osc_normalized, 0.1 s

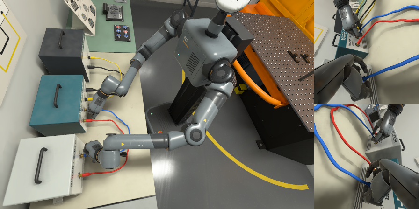R 677 6 889, 42 -30 -86, 58 82 -1, 10, tips 17 27 108, 26 65 109, 6 43 73, -13 40 64. L 736 254 892, 46 10 -88, -15 99 4, 10, tips 17 -27 109, 26 -65 109, 6 -43 72, -13 -40 64. Base. Camera 620 464 1719, -34 -39 -86, -90 39 18

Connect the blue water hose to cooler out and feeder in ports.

[-0.004, 0.001, 0.023, 0.000, 0.000, 0.000, 0.70, 0.000, 0.006, -0.009, 0.005, -0.006, -0.002, 0.000, 0.000, 0.000, 0.000, 0.000, 0.000, -0.001, -0.004, 0.022, 0.000, 0.000, 0.000, 0.73, 0.000, 0.000, 0.000, -0.002, 0.006, -0.003, 0.000, 0.000, 0.000, 0.000, 0.000, 0.000, 0.000, 0.000, 0.000]
